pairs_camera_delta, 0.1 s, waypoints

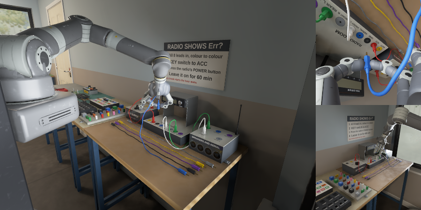R 1 8 970, -5 75 66, -99 -13 7, 8, tips 0 -19 157, 30 95 176, 0 12 160, -30 99 175. Base. Camera 1323, 1 -96 -29

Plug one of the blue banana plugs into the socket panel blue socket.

position x=+18 y=+51 z=+25 rotation rx=-1.4 ry=+1.9 rz=+1.7 grip=-8 thumb thumb_x=+0 thumb_y=+4 thumb_z=-2 index index_x=+0 index_y=+0 index_z=+0 middle middle_x=+0 middle_y=-9 middle_z=-6 ring ring_x=+0 ring_y=+0 ring_z=+0 | base forward=-1 left=+0 turn_left=+0.0
